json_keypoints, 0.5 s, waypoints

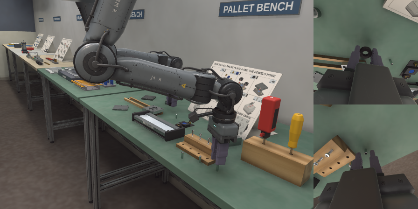R 240 -333 45, 0 0 -100, -40 -92 0, 22. L 477 189 47, 0 0 -100, -2 -100 0, 30. Base. Camera -308 -756 408, 56 77 -29, 81 -58 4
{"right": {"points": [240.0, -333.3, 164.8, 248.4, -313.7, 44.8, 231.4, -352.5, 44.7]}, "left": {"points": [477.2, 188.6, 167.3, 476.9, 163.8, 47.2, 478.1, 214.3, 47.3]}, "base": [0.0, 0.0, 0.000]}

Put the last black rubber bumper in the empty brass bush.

{"right": {"points": [239.9, -333.3, 164.8, 248.3, -313.7, 44.8, 231.2, -352.5, 44.8]}, "left": {"points": [447.0, 45.1, 173.3, 447.5, 34.9, 53.3, 447.5, 55.4, 53.3]}, "base": [-0.1, 0.0, 0.000]}
